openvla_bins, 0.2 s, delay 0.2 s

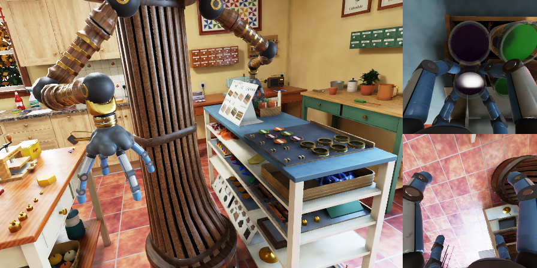R -249 144 720, 8 94 33, 73 -28 62, 195, tips 0 -110 179, 109 0 179, 0 109 179, -109 0 179. L 430 -277 1952, 9 94 33, 85 10 -51, 62, tips 0 41 178, 41 0 178, 0 -40 178, -40 0 178. Base. Camera 505, -9 -94 -33

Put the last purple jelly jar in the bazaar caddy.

128 128 128 128 128 128 255 128 128 128 128 128 128 128 128 128 128 128 128 128 128 128 128 128 128 90 128 130 128 130 128 128 128 127 128 127 128 128 128 128 128
